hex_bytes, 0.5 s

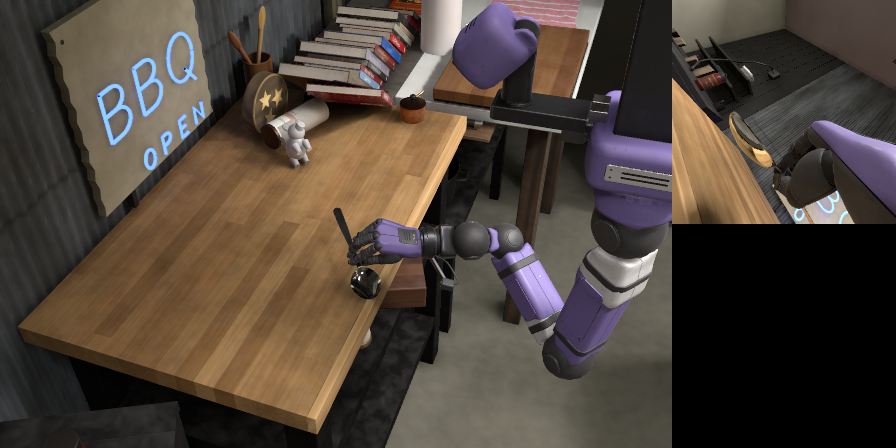R -12 980 1092, -84 52 13, -54 -79 -29, 0, tips 15 42 121, 20 51 120, 3 50 122, -12 48 119, -28 50 106. Base. Camera 1982, -3 63 78, 100 5 0

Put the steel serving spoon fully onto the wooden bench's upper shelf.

A1241149576155D911FFF800800800800800800800800800800800800800800800800800800
